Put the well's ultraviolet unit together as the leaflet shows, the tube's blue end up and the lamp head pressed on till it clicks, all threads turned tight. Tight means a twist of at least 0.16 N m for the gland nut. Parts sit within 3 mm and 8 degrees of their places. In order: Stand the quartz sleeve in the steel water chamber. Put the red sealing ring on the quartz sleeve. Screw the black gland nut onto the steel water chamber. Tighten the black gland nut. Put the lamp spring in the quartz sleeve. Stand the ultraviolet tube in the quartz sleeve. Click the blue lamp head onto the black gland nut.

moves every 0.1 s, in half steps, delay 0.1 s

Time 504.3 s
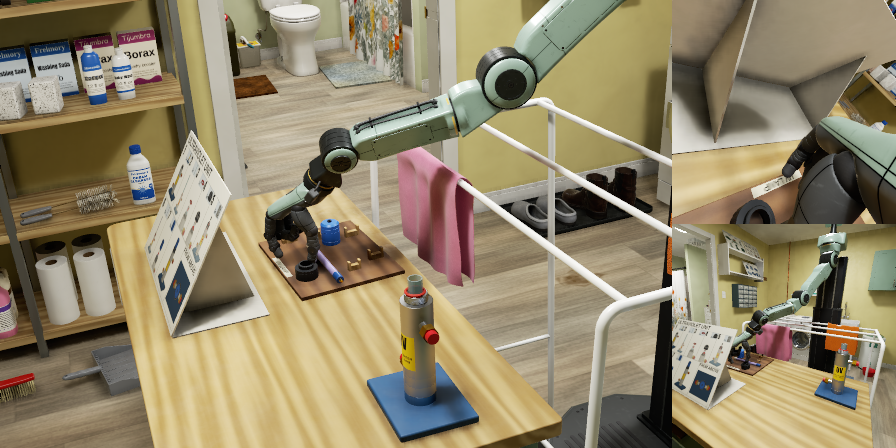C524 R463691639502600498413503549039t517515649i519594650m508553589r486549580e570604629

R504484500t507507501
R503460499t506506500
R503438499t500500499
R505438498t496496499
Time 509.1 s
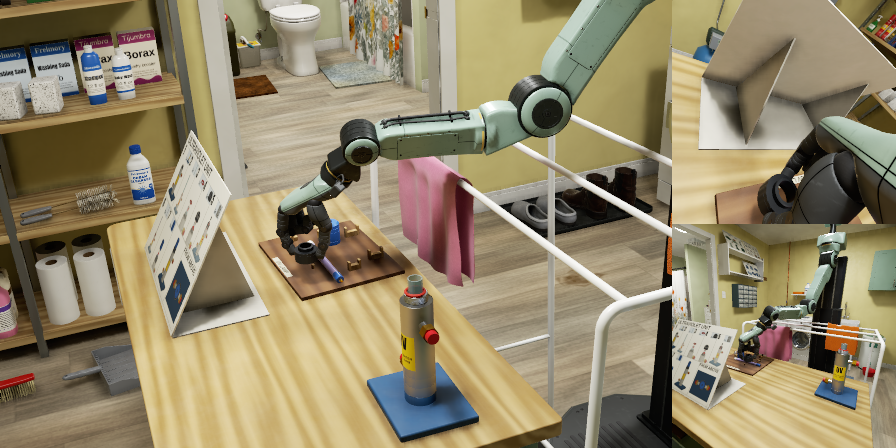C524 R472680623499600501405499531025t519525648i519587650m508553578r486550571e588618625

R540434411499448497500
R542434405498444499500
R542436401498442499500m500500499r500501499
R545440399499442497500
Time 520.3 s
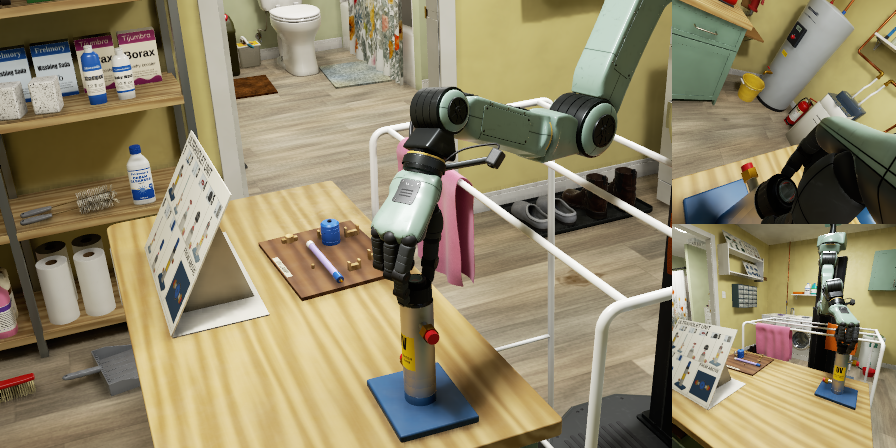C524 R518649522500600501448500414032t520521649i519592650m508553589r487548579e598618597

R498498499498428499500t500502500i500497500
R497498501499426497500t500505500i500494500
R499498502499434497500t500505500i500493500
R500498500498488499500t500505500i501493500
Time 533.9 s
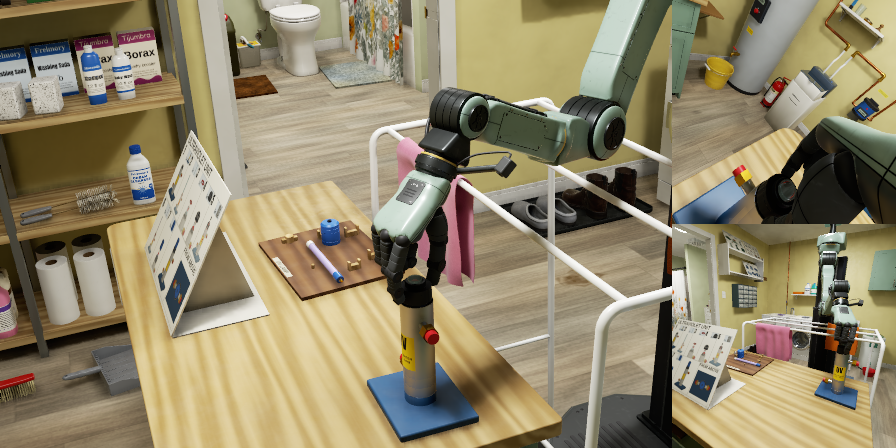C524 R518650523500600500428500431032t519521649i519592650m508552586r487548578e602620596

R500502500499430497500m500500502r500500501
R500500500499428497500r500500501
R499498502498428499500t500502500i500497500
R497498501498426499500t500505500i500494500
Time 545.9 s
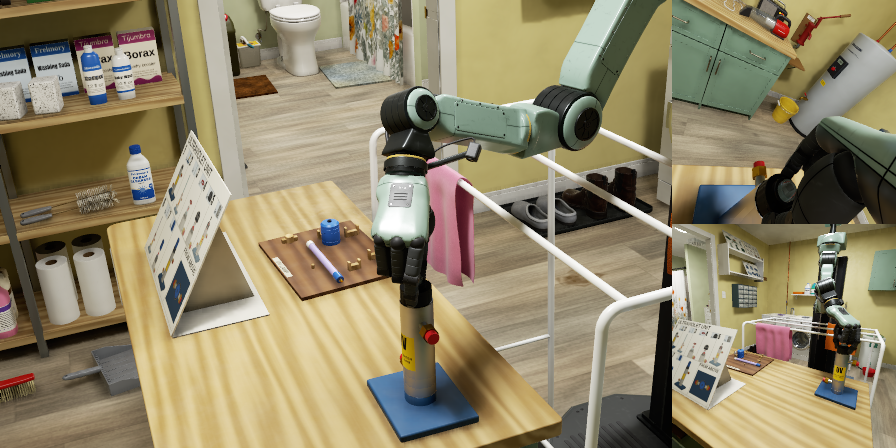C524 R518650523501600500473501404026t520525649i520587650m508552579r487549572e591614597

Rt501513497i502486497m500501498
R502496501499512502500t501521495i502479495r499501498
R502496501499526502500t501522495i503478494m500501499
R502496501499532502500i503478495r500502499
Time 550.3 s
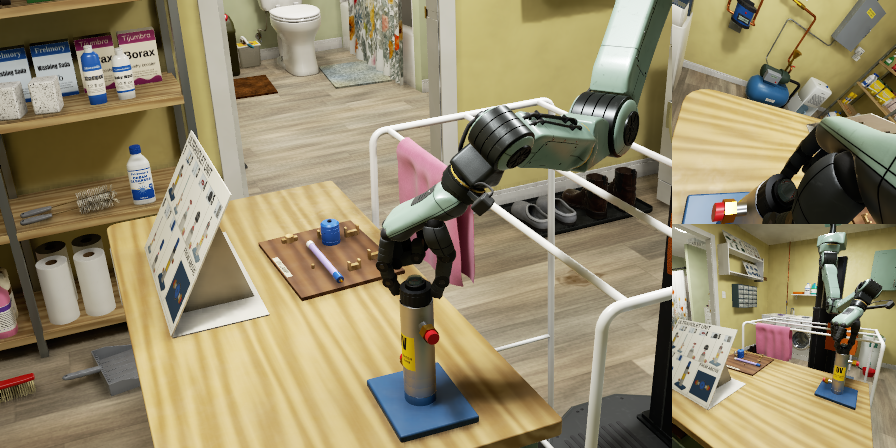C524 R518650523500600500405500530025t519525648i520586650m508554576r486552567e603613582

R500498500t506515497i501486497
R500498500501498498500t501503500i500497500
R500498500501482498500t500499500i500501500
R500498500500466500500
R502498501499474502500t500500499
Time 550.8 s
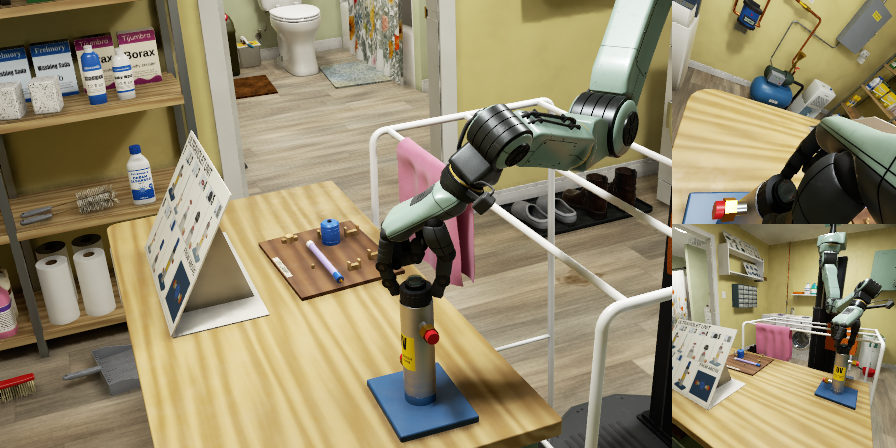C524 R518650523501600500403500524028t519524649i520587650m508554576r486552567e603614583

Rt499500500i501500500
Rt499497500i500503500
Rt500501501i499499500m499499513r501497512
Rt500505500
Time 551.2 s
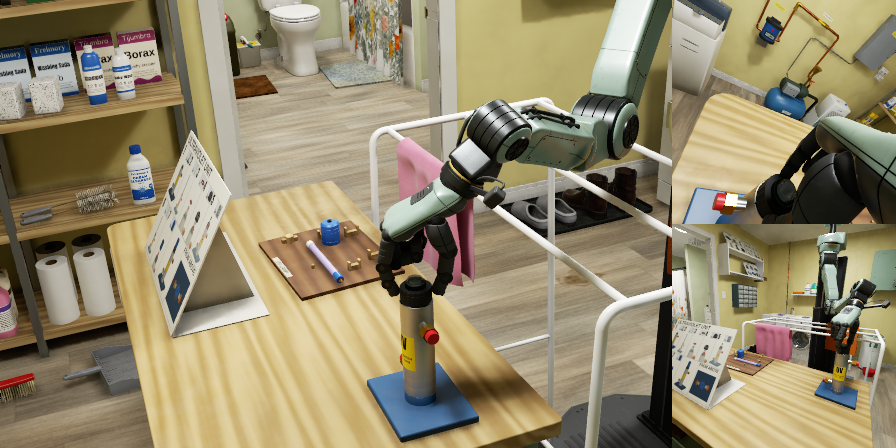C524 R518650523500600500401500512031t519522648i520590650m508553577r486551568e604616585

Ri500499500m500500510
Rt500501500i500497500
Rt501508499i501489498m500500499r500500499
Rt501516497i502481496m500500496r500500496
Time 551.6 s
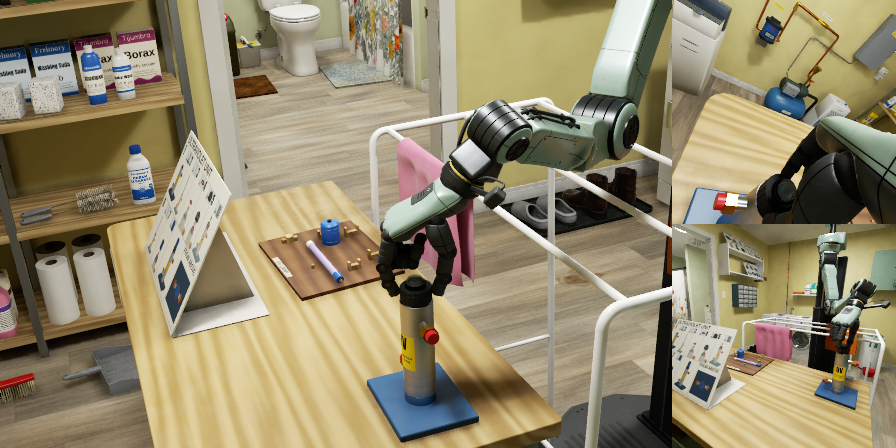C524 R518650523500600500401500512027t519524649i520589650m508552589r487548579e604616585

Rt502522495i503477494
Rt502522495m500500496r500500496
Rt502522495i503478495m500500496r500500497
Rm500500496r500500497
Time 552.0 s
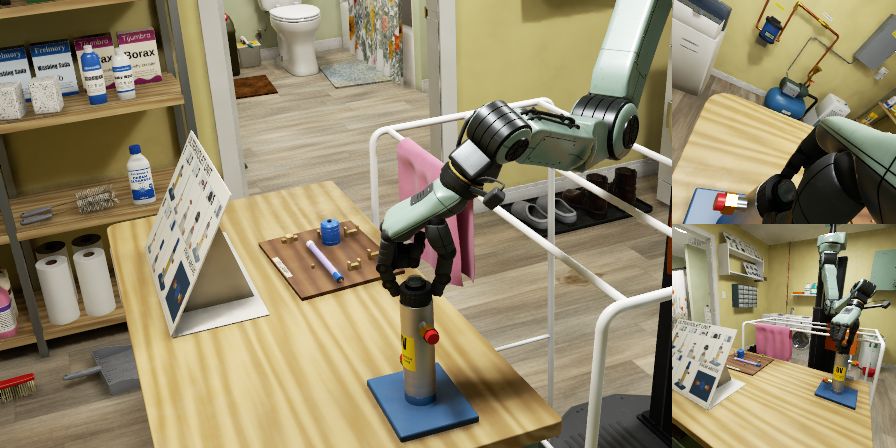C524 R518650523500600500401500512025t519526649i520586650m508552585r487549575e604616586

Rm500500496r500501497
Rm500500496r499501497
hold
Rm500501497r500501497
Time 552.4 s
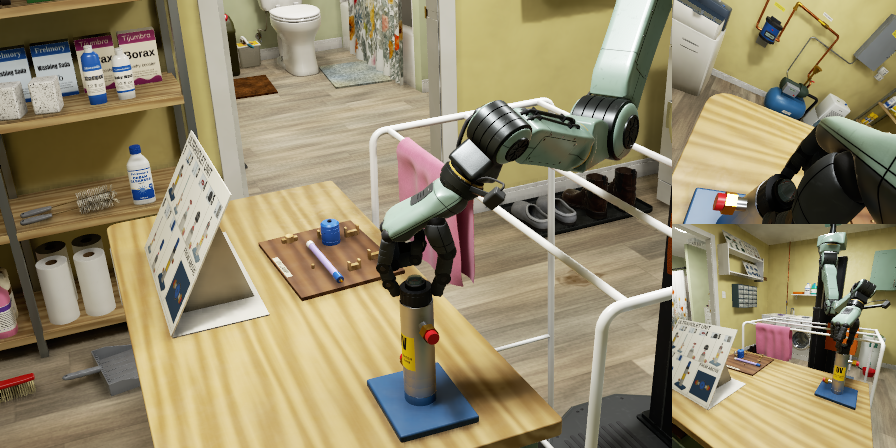C524 R518650523500600500401500512025t519526649i520586650m508553579r486550570e604616586

R500500500
hold
Rm500501499r500501499
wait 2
R501500503501502498500
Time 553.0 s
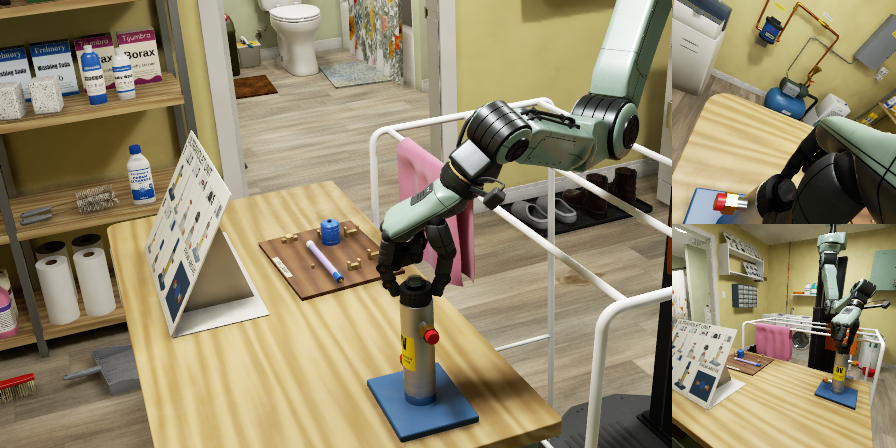C524 R518650523500600500401500512026t519526649i520586650m508554576r487551567e604616585

R501500503501508498500
R499500502500512500500
R500500500500514500500
R502500501500512500500
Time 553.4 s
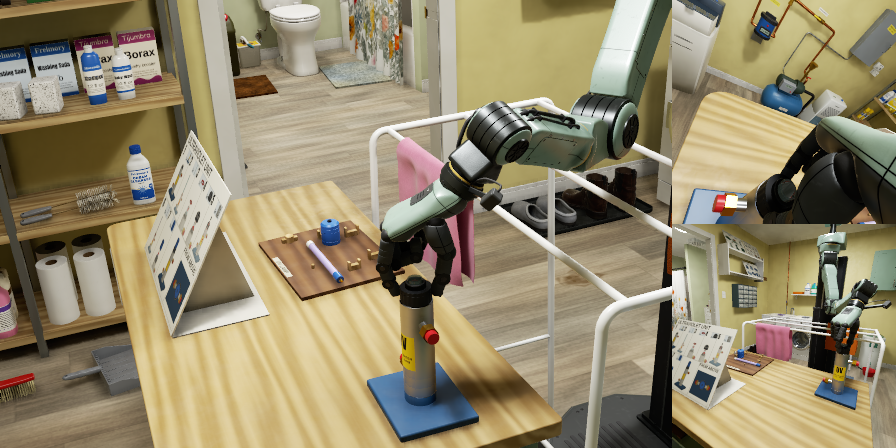C524 R518650523500600500401500517026t518526649i520586650m508554576r487551567e603615585

R501500503500508500500
hold
R501500503501504498500
R501500503501506498500t506522495
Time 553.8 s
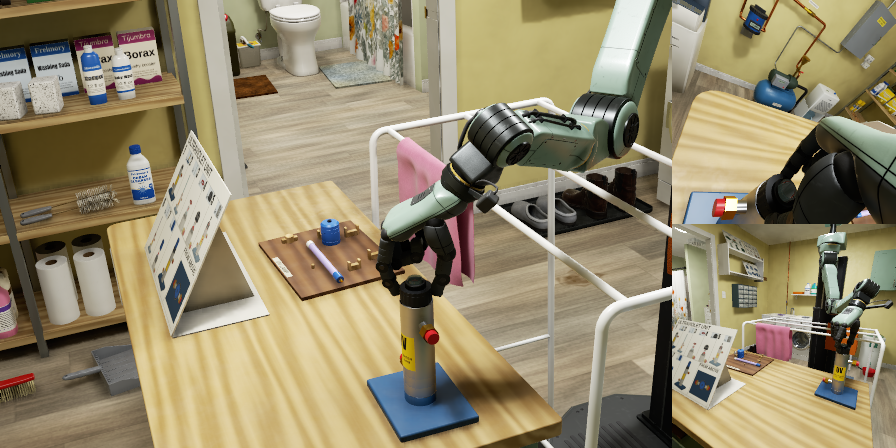C524 R518650523500600500403500523026t517526648i520586650m508554576r487551567e603614583

R502500501500506500500
R500500500500506500500
R500500500500506500500
R500500500500506500500
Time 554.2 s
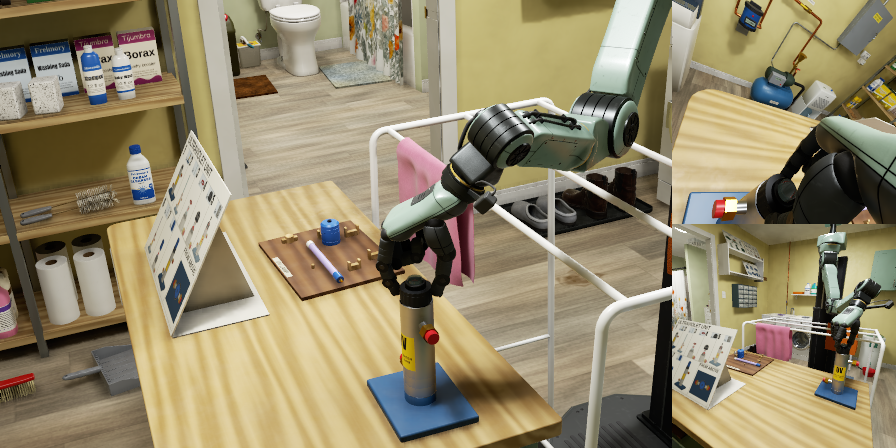C524 R518650523500600500404500527025t516526648i520586650m508554576r487551567e603613582

R500500500500500500500t507522495
hold
hold
Rt508522495
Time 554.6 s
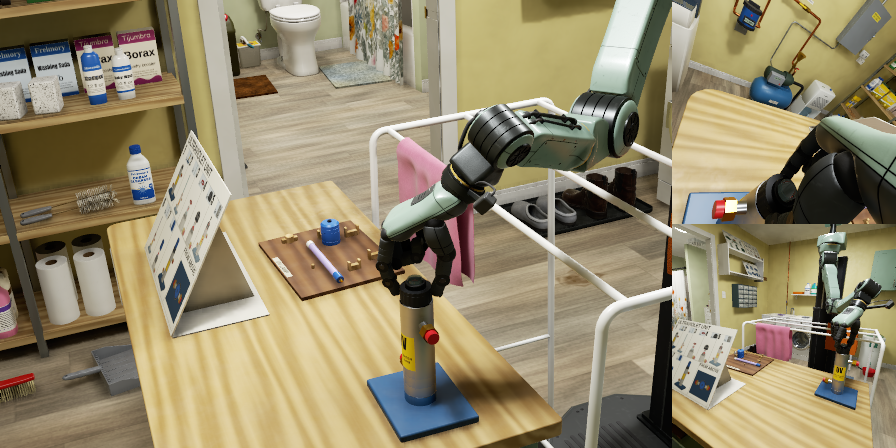C524 R518650523500600500404500526025t516526648i520586650m508554576r487551567e603614582

hold
Rt506516497i501485497
Rt501505499i500496499
Rt500499500i500501500
hold
Rt500499500
Ri500501500
Rt500497500i500503500
Rt502493500i500507500m500499504r500499504
Rt503494500m500499507r500499506
Ri500503500m500500507r500499506
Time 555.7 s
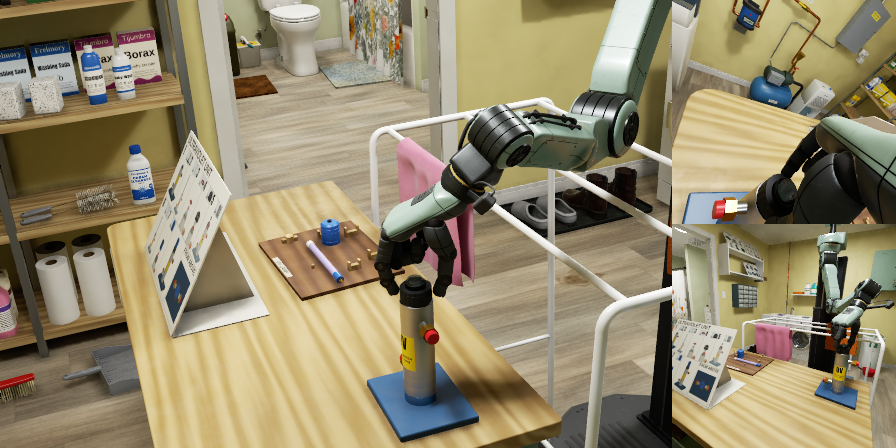C524 R518650523500600500404500527033t516520648i520592650m508554577r487551568e603614582

Rt501499500m500500507r500499507
Rt501500500m500499506r500499506
R499492502t501504500i500498500m500499505r500499505
R500466504t500507500i499495500
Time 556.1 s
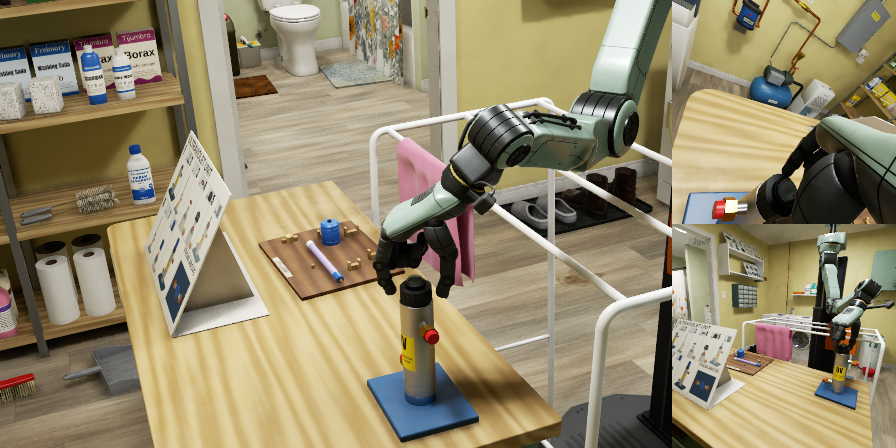C524 R518650523500600500404500527038t519517648i520595650m508553587r487549577e603613582

R501444518t500510500i499492500
R507448560503502497500t500511500i500490500
R513464599508504497500t500505500i500496500
R515476619508504497500t500506499i501490498m500500499r500500499
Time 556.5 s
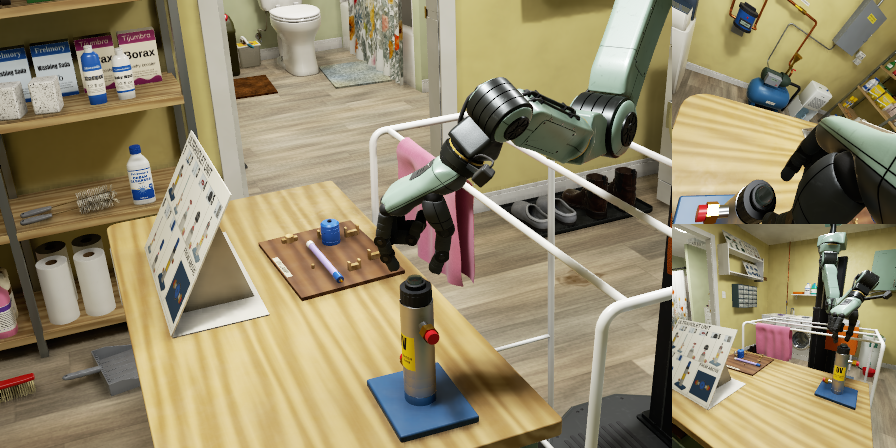C524 R518641529501600501404500528023t519527649i519587650m508552589r487549580e602614584

R515486624509504495500t500499500i500497500m500500501r500499500
R511494624509506495500t500501500i500497500m500500501r500499500
R504500623509506495500t501505499i501496499m499500500r500500499
R498506623510506496500t502519495i503482495m500500497r500501497
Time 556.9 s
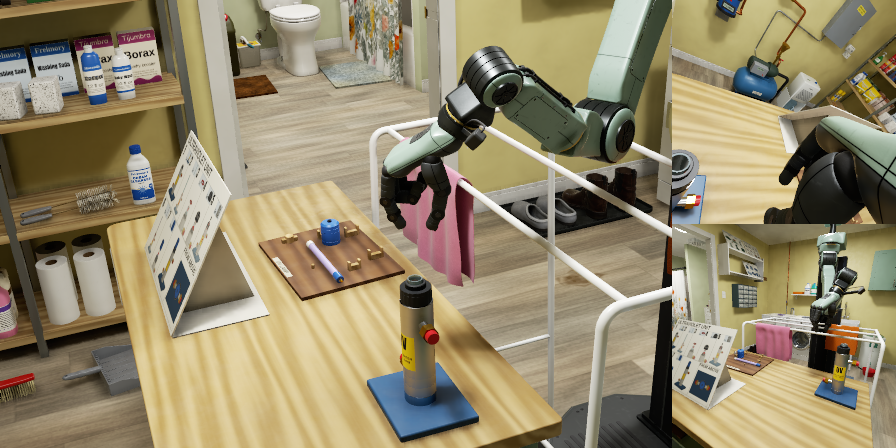C524 R521637556503600506405501531018t519530648i520581650m508552590r487548580e606622597

R493510625510506496500t500500501i500500501m500501500r500501500
R491514624509506495500t500502500i500498500m500501500r500500501
R487516623510506498500t499491502i498509502m500500502r500500502
R482522620510504498500t499495501i499505501
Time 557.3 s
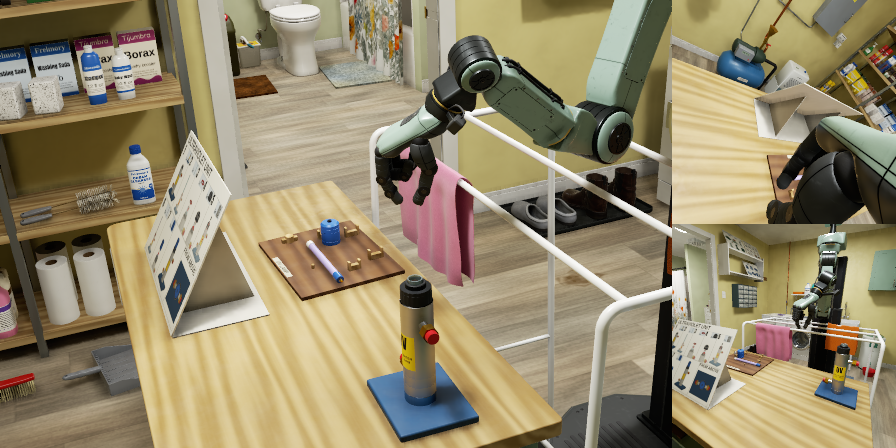C524 R520639587506599512407502535007t520538647i521574649m508553589r487549579e610627611

R478526619510504496500
R474530619510506498500
R472532618510506498500
R469536615508506497500
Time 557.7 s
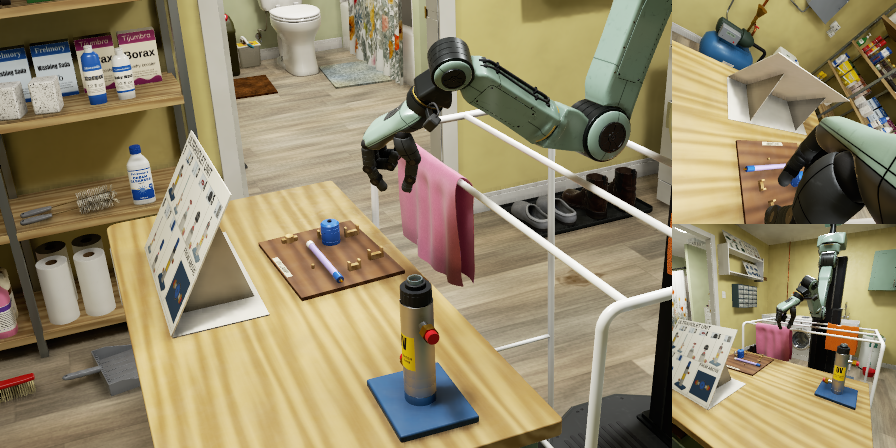C524 R514645614510598518408502539015t519532649i520579650m508553590r487549580e610628620

R464538611507504499500
R460542609509504499500
R457546608509506499500
R456548605509506499500
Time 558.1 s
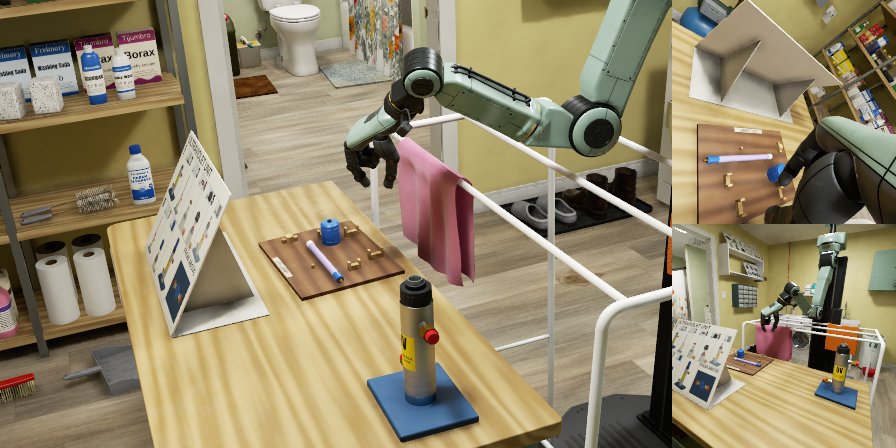C524 R507652636512597522409502542015t519532649i520579650m508553590r487549580e608628625

R454550604509504499500
R449554600509504499500
R445556594509504499500
R447556584507504499500
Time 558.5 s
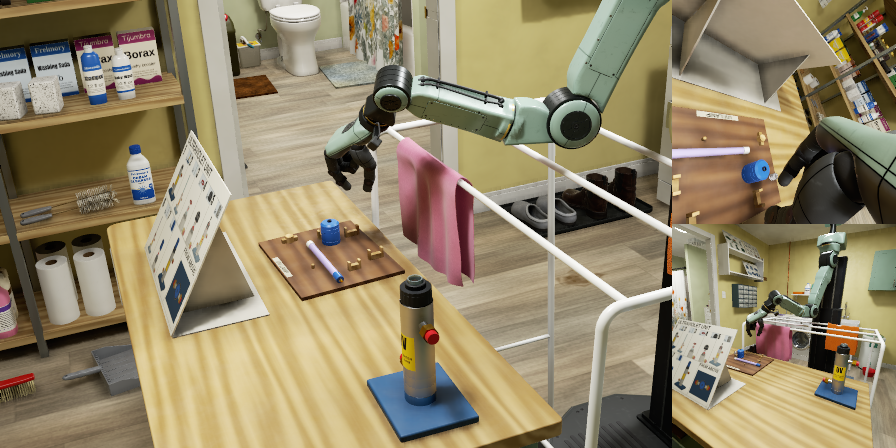C524 R497664659516595527411502546015t519532649i520579650m508553590r487549580e600625631

R448554578506502500500
R451550570506502502500
R456546564506502502500
R466536551506502502500
